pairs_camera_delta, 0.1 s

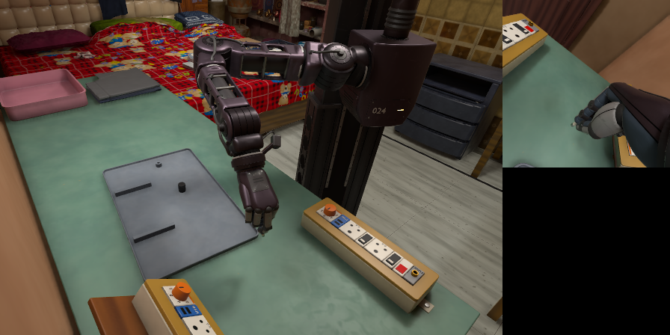R 23 114 628, -5 84 55, 41 52 -75, 0, tips 12 34 104, 20 40 105, 5 45 105, -8 34 53, -18 33 48. Base. Camera 568, 4 -81 -58

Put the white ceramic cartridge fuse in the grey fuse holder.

position x=+65 y=+17 z=-18 rotation rx=-0.5 ry=-3.0 rz=-1.8 thumb thumb_x=+1 thumb_y=+4 thumb_z=-1 index index_x=+0 index_y=+0 index_z=+0 middle middle_x=+0 middle_y=-2 middle_z=-1 ring ring_x=+0 ring_y=+0 ring_z=+0 little little_x=+0 little_y=+0 little_z=+0 | base forward=+0 left=+0 turn_left=+0.0
